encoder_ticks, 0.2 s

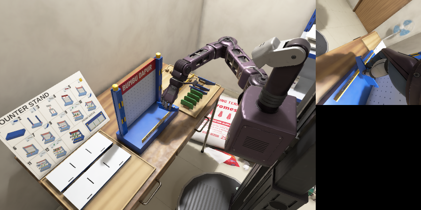R joints 92 61 -96 124 97 -50 -31, 407 -110 145, 16 -3 -99, 4 100 -2, 0, tips 12 31 105, 18 43 106, 3 42 105, -11 40 103, -23 40 92. Torso joints 572. Base. Camera 172 545 873, 29 -64 -72, -91 -41 0
3091,2746,957,3464,3153,1477,1693,0,12,31,105,18,43,106,3,42,105,-11,40,103,-23,40,92,572,0,0,2048

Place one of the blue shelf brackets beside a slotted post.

3085,2625,963,3434,3082,1494,1809,0,13,44,101,17,40,105,3,38,103,-10,39,102,-24,40,92,572,0,0,2048
